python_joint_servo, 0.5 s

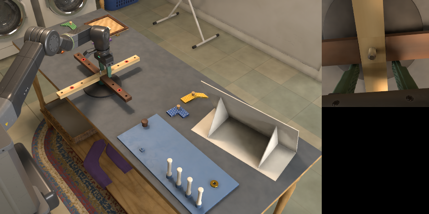R joints 57 82 24 0 73 32, 418 -665 72, 0 1 -100, 100 2 0, 54. Torso joints 541. Camera -813 -10 1128, 56 -46 -69, -64 -77 0
arm.servo_j([0.991, 1.437, 0.424, 0.004, 1.283, 0.560])
arm.gripper.move(0.054)
torso.move(0.541)

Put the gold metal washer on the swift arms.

arm.servo_j([0.997, 1.370, 0.450, 0.006, 1.322, 0.559])
